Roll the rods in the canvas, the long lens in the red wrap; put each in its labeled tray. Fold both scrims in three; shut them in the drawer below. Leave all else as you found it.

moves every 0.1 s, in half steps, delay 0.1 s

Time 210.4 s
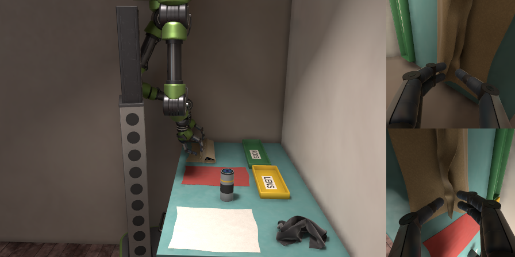C517 R507660682560580496579439495024t500479645i512520646m488520647e480578601 L511659732561579496421561505017t500517645i512484646m488484646e416567715

R502464501500500520500 L500468500501500518500
R500472500500500515500 L500476500
L500486500500500506500
hold
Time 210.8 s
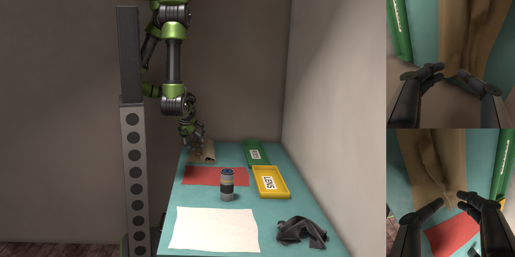C517 R507655682551586497586449495024t500479645i512520646m488520647e478578601 L511654732554584497416554505024t500521645i512480646m488480646e417568716

hold
R500498500
hold
hold
R504496500500500504500t500491500i500509500m500509500 L513492499t500509500i500491500m500491500
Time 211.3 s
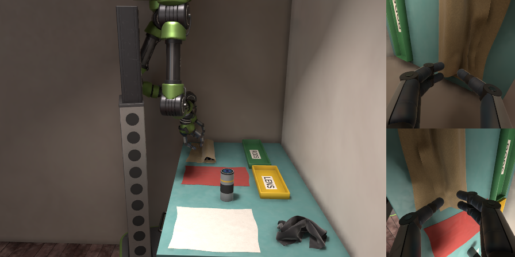C517 R507654682550586497586449495024t500479645i512520646m488520647e478578601 L511654732553585496415553505024t500521645i512480646m488480646e417568716

R511492500500500511500t500483500i500518500m500517500 L529482499501500503500t500518500i500483500m500483500
R521488502500500520500t500476500i500525500m500524500 L555468499t500521500i500479500m500479500
R529486503501500529500t500477500i500524500m500524500 L577456497500498504500
R537488509501502533500 L592452497500498504500m500491500
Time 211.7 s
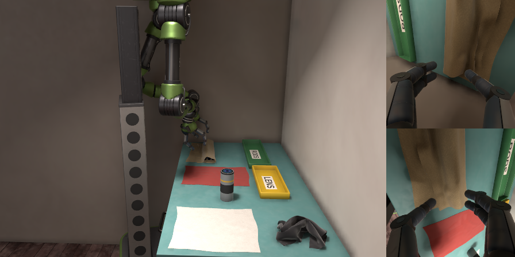C517 R509653682542591497591458495070t500456646i512543647m488542647e477578602 L518649732552585497415552505063t500541645i512461647m488461646e422571719

R541492515502500536500 L601452497500500504500
R545498527502500536500 L604456496
R548502542502500536500 L604460494501500503500
R542506550501500533500 L603464493
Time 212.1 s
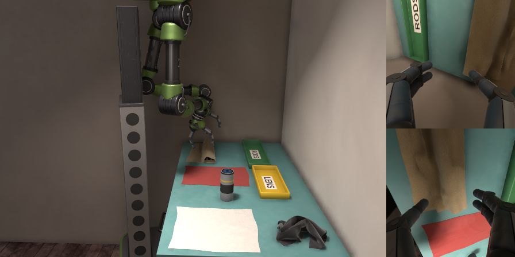C517 R516652687522598499597478494086t500448645i512550647m488551647e479579613 L535642731550586497414550505069t500544645i512458646m488457646e437576723

R535508551501500529500 L603466493
R525508549502500522500 L604468494
R519508549501500518500 L605468492
R513508547501500513500 L606472490
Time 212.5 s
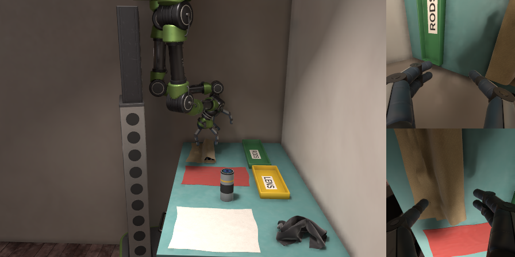C517 R521654695507600499600493494086t500448645i512551647m488551647e487579625 L553637731550587498413550505069t500544645i512458646m488457646e455579725

R509508545501500513500 L606474490
R507510544502500512500 L608478491
R506510544502500512500 L606480490
R505508535501500509500 L588484491
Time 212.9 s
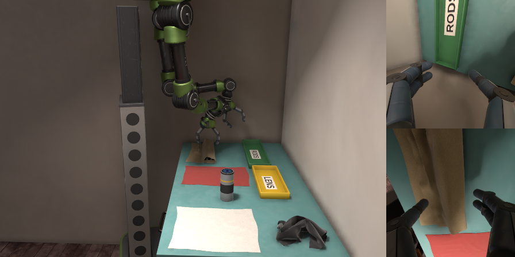C517 R523656703500600500600500494086t500448645i512551647m488551647e493577634 L572633729549587498413550505069t500544645i512458646m488457646e473578726

R503504525501500507500 L564488492
R499502513 L535492495
hold
hold
